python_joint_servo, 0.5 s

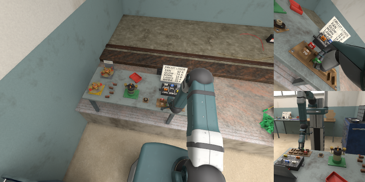R joints -7 71 107 -40 -1, 567 81 40, 9 0 -100, 99 14 9, 18, tips 15 30 125, 21 63 126, 4 63 125. Torso joints 854. Base. Camera 9 194 974, 54 17 -82, 29 -96 0
arm.servo_j([-0.131, 1.245, 1.865, -0.702, -0.017])
arm.gripper.move(0.018)
arm.move_thumb(0.015, 0.030, 0.125)
arm.move_index(0.021, 0.063, 0.126)
arm.move_middle(0.004, 0.063, 0.125)
torso.move(0.854)
base.move(0.000, 0.000, 0.000)

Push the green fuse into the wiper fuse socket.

arm.gripper.move(0.003)
arm.move_thumb(0.016, 0.040, 0.123)
arm.move_index(0.021, 0.054, 0.124)
arm.move_middle(0.004, 0.058, 0.125)
